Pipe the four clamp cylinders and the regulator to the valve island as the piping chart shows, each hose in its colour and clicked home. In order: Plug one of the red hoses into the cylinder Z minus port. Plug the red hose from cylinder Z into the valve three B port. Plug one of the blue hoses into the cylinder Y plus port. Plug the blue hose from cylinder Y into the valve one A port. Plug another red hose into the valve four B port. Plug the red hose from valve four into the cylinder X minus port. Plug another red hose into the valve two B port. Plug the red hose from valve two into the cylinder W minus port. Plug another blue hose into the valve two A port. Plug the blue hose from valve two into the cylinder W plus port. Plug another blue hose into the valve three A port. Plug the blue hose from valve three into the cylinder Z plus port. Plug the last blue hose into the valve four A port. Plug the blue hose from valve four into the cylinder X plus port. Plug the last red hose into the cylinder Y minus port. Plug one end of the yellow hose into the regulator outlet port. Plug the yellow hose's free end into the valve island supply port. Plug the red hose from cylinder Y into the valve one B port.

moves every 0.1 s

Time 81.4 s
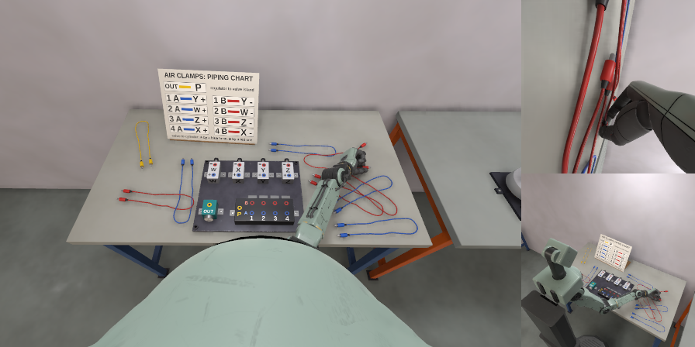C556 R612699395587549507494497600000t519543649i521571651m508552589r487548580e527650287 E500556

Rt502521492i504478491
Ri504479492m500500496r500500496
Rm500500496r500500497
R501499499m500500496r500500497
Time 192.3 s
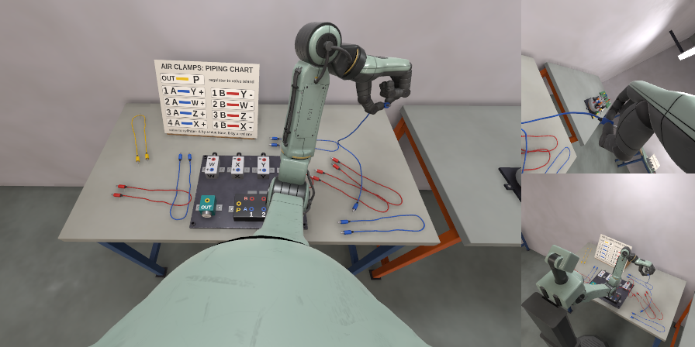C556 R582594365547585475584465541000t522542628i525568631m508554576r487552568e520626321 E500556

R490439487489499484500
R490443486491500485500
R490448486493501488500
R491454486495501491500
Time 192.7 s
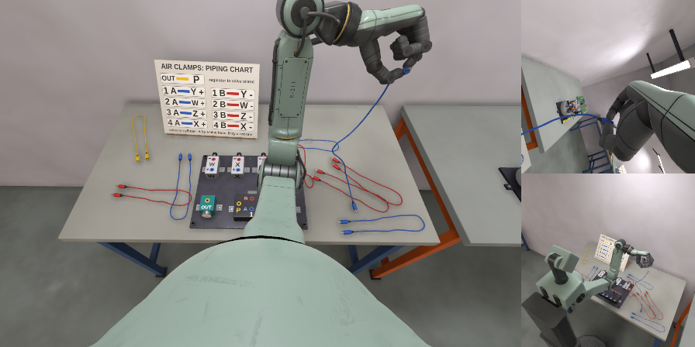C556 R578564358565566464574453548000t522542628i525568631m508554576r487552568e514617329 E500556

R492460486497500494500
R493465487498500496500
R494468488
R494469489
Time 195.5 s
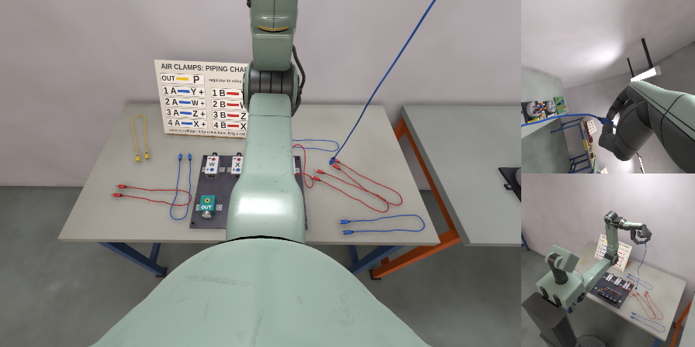C556 R569505343569561462571450549000t523542628i525568631m508554576r487552568e508568346 E500556

hold
hold
hold
hold
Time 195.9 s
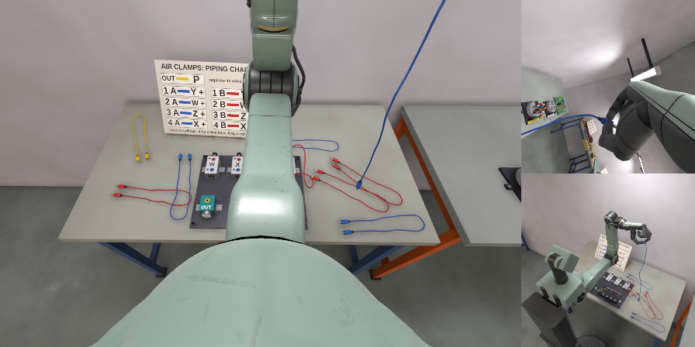C556 R569505343569561462571450549000t523542628i525568631m508554576r487552568e508568346 E500556

hold
hold
hold
hold
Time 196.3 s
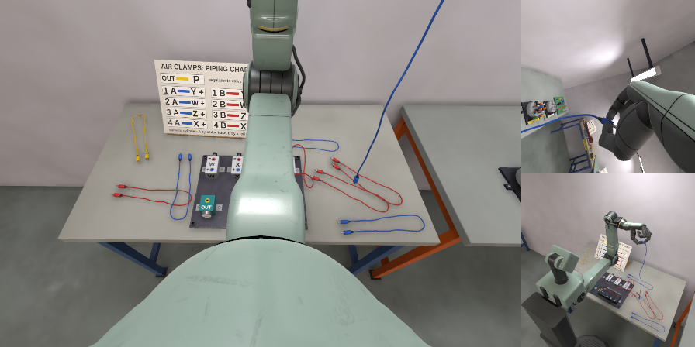C556 R569505343569561462571450549000t523542628i525568631m508554576r487552568e508568346 E500556

hold
hold
hold
hold
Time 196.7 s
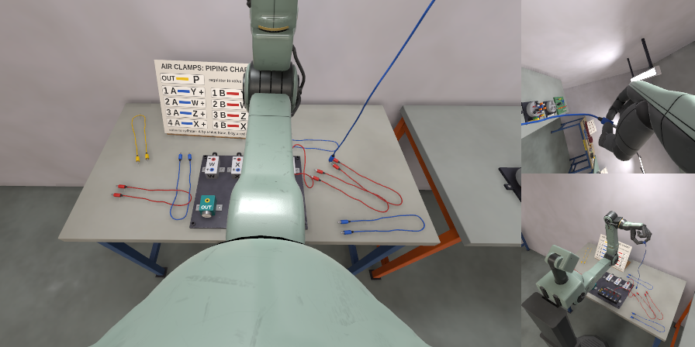C556 R569505343569561462571450549000t523542628i525568631m508554576r487552568e508568346 E500556

hold
hold
hold
hold
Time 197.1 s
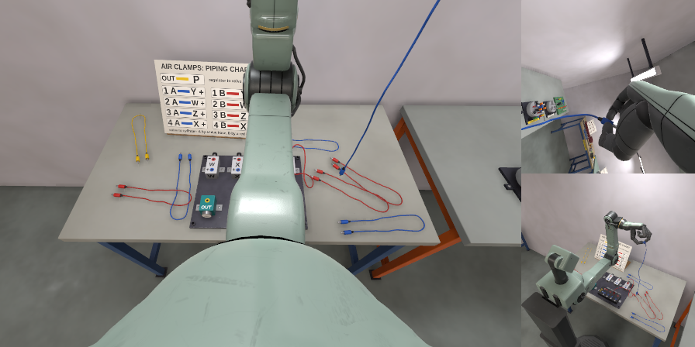C556 R569505343569561462571450549000t523542628i525568631m508554576r487552568e508568346 E500556

hold
hold
hold
hold
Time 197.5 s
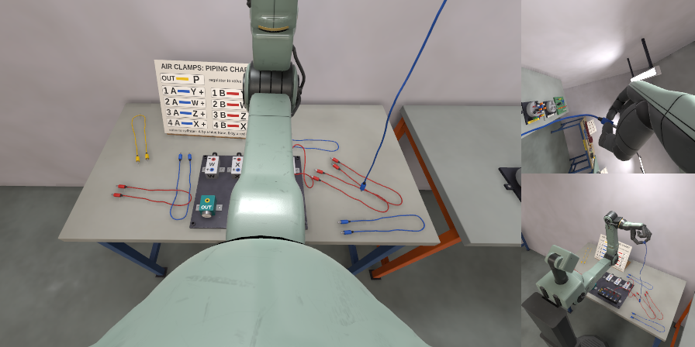C556 R569505343569561462571450549000t523542628i525568631m508554576r487552568e508568346 E500556

hold
hold
hold
hold
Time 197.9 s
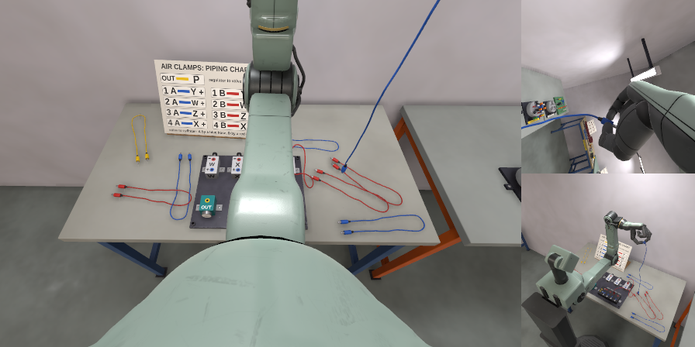C556 R569505343569561462571450549000t523542628i525568631m508554576r487552568e508568346 E500556

hold
hold
R502528501505503503500
R503557503510507505500
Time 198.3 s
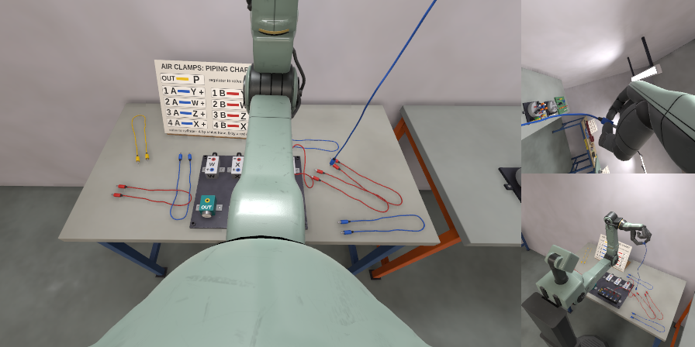C556 R569510343567564463573450546000t523542628i525568631m508554576r487552568e509571346 E500556

R505567504510508505500
R504566505510508506500
R503565503511508507500
R503564502511508506500
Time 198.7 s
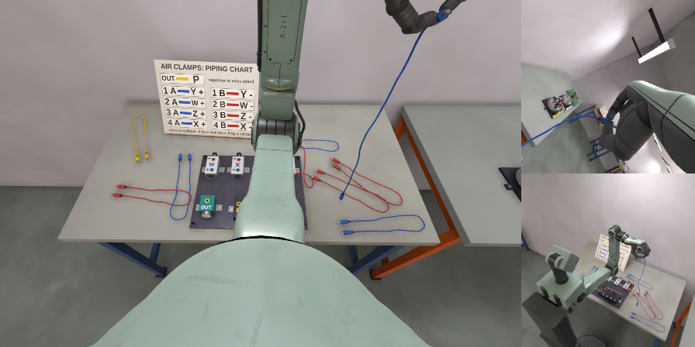C556 R570537344559573466581450531000t523542628i525568631m508554576r487552568e512595340 E500556

R504565502511508506500
R504565503511508506500
R504565503511507506500
R504565503511507506500
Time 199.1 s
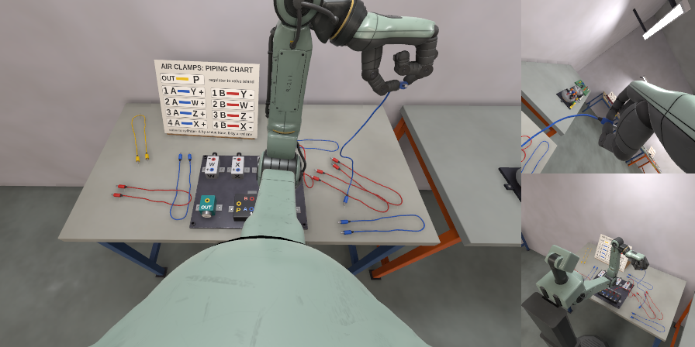C556 R572570346547584474588454510000t523542628i525568631m508554576r487552568e514617328 E500556

R504557502509506503500
R502530500505503501500
R500508500
hold
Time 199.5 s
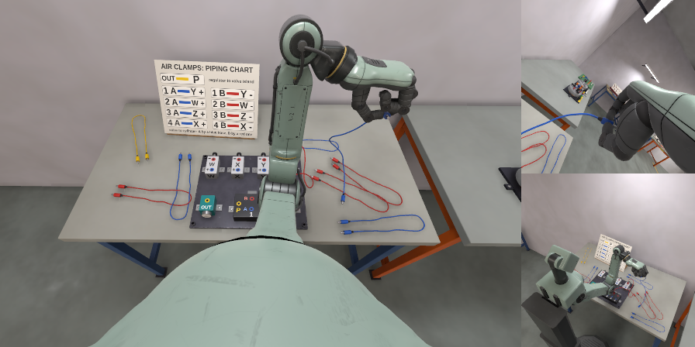C556 R573586347543588479590456501000t523542628i525568631m508554576r487552568e515627321 E500556

hold
hold
hold
hold
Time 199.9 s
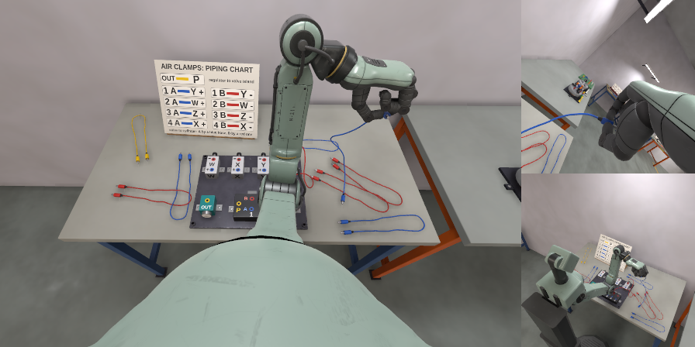C556 R573586347543588479590456501000t523542628i525568631m508554576r487552568e515627321 E500556

hold
hold
hold
hold
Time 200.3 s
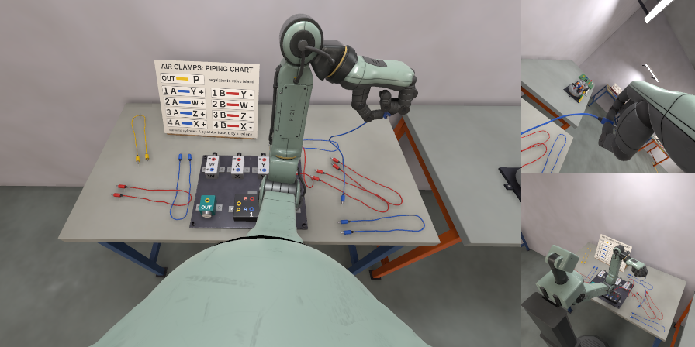C556 R573586347543588479590456501000t523542628i525568631m508554576r487552568e515627321 E500556

hold
hold
hold
hold
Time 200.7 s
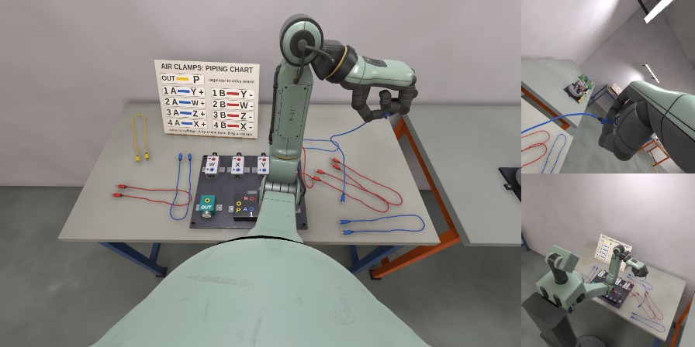C556 R573586347543588479590456501000t523542628i525568631m508554576r487552568e515627321 E500556

hold
R501496501499500500500
R502491501497499500500
R503484504495498499500
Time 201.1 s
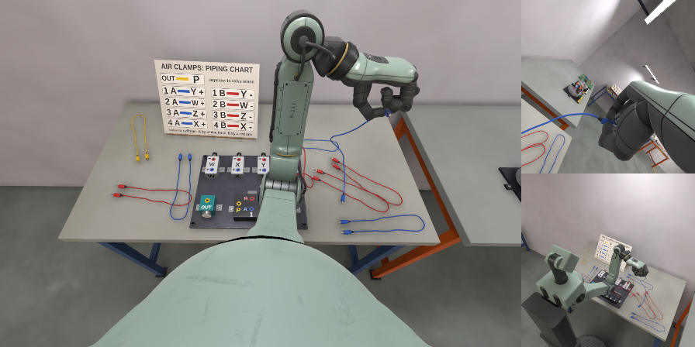C556 R573584347543587477590456503000t523542628i525568631m508554576r487552568e515625322 E500556

R506478508494498498500
R509471514492497498500
R513466518490496498500
R515463521489495497500
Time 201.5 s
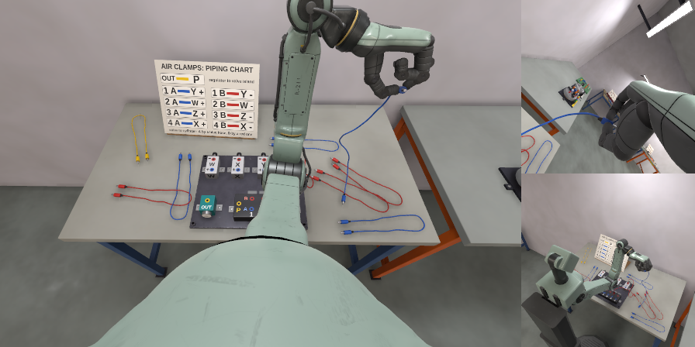C556 R578571352547583468588455512000t523542628i525568631m508554576r487552568e518615329 E500556

R515462522490494496500
R512462519492494496500
R509463515494495497500
R504464508495495497500
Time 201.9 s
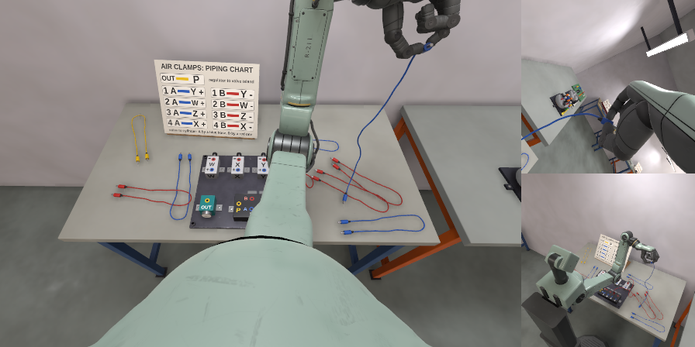C556 R583554361553575461585453525000t523542628i525568631m508554576r487552568e520601336 E500556

R499464501496494497500
R494464494497494497500
R492464489497494497500t501509496i502490494
R490465487497494497500
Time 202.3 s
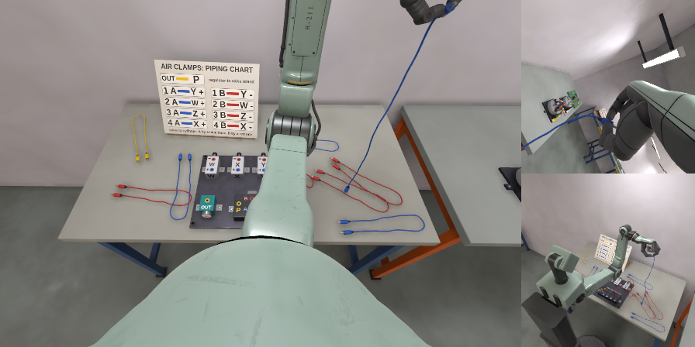C556 R582538359559571462580452536000t523542628i525568631m508554576r487552568e519591340 E500556

R490465487497494497500
R490465486496495497500
R490465485496495497500
R490466486497495497500
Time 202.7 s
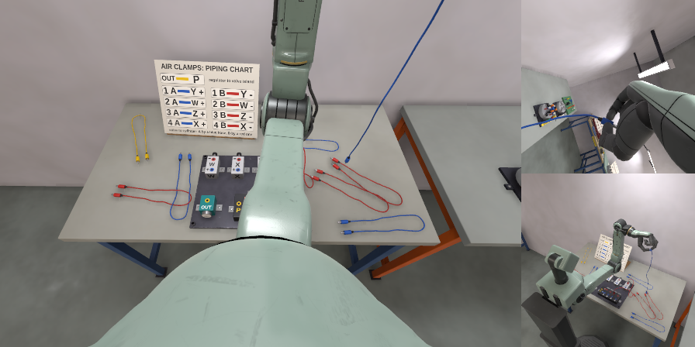C556 R578524354565566463575451544000t523542628i524568631m508554576r487552568e516581344 E500556

R490469486497496497500
R491474487497497498500
R492479489498497498500
R494485491
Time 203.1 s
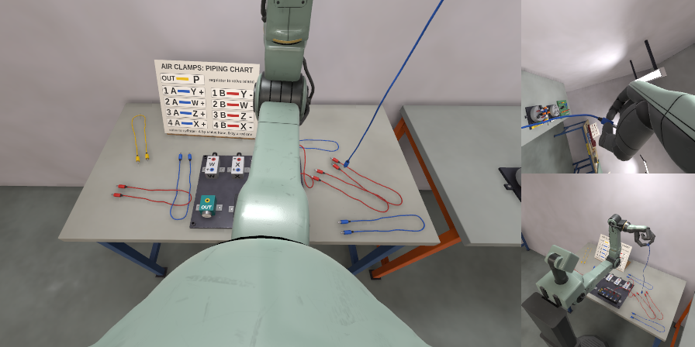C556 R574510347570562465570450551000t523542628i524568631m508554576r487552568e513572345 E500556

R496491494499499499500
R498495497
hold
R500500500
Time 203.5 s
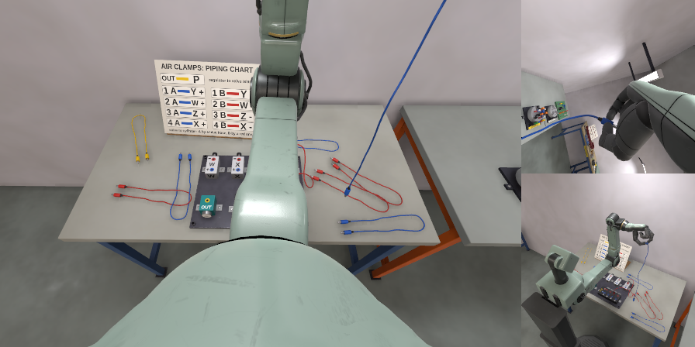C556 R573507345571561465569450552000t523542628i524568631m508554576r487552568e511570346 E500556

hold
hold
hold
hold
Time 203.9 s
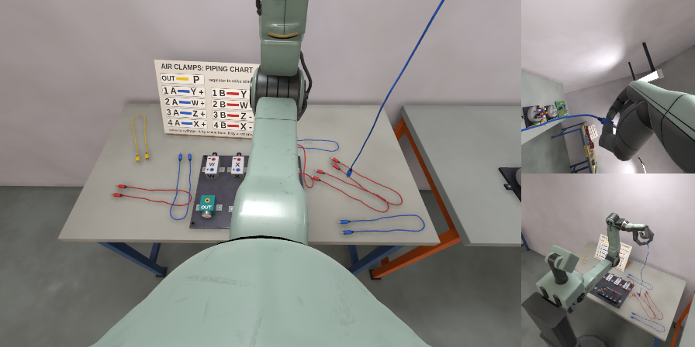C556 R573507345571561465569450552000t523542628i524568631m508554576r487552568e511570346 E500556

R501500501
R503500503500499500500
R510501510500497500500
R516502518500495501500
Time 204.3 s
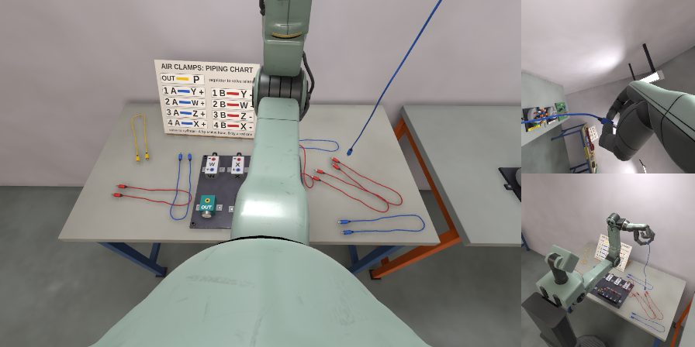C556 R575507348572561466568450554000t523542628i524568631m508554576r487552568e514570346 E500556

R520504522499494501500
R521507522499494502500
R521510523498494502500
R522511525498493503500
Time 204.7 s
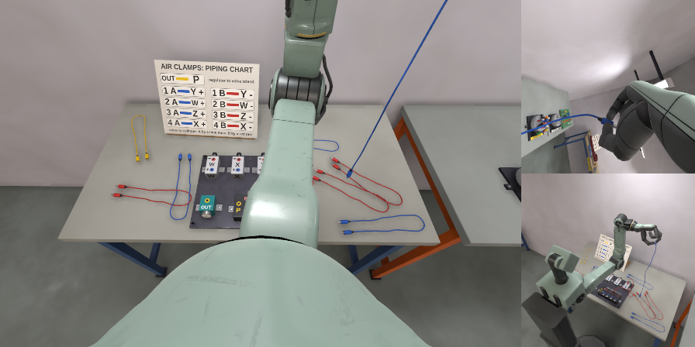C556 R584510358573562471564453561000t523542628i524568631m508554576r487552568e522571344 E500556

R524513528498492503500
R527514530497492503500
R530515533497491503500
R531515535497490503500
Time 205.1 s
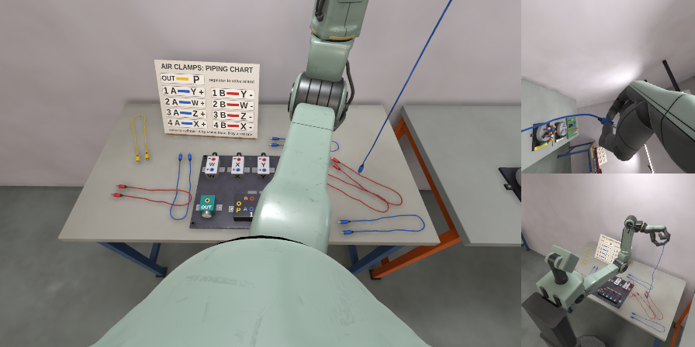C556 R595517372572565476559460570000t523542628i524568631m508554576r487552568e532572342 E500556

R531515535497490503500
R531514534497490503500
R529514533497490503500
R527515531497491502500
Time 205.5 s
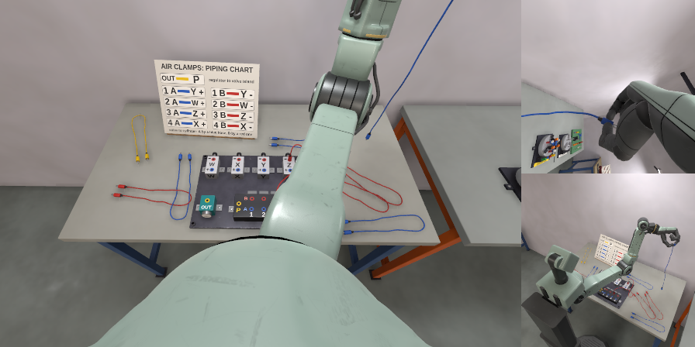C556 R608523386572567480552467579000t523542628i524568631m508554576r487552568e541570339 E500556

R522516528497491502500
R517516525498492502500
R511517522499493501500
R506519518499493500500
